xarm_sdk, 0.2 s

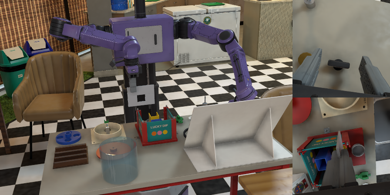R 400 -118 234, 1 -1 -100, -100 1 -1, 3. L 475 363 60, -61 1 -79, 1 100 0, 67. Base. Camera 1896 -327 770, -92 17 -36, 20 98 -5
right.set_servo_cartesian([400.3, -118.0, 233.6, -179.6, -0.6, -90.3])
right.set_gripper_position(29)
left.set_servo_cartesian([474.7, 363.1, 60.4, 180.0, -37.8, 179.4])
left.set_gripper_position(604)
base.move(0.0, 0.0, 0.0)

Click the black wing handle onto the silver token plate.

right.set_servo_cartesian([388.0, -67.8, 221.5, -179.7, 0.0, -90.3])
right.set_gripper_position(0)
left.set_servo_cartesian([474.7, 363.2, 60.3, 180.0, -37.8, 179.4])
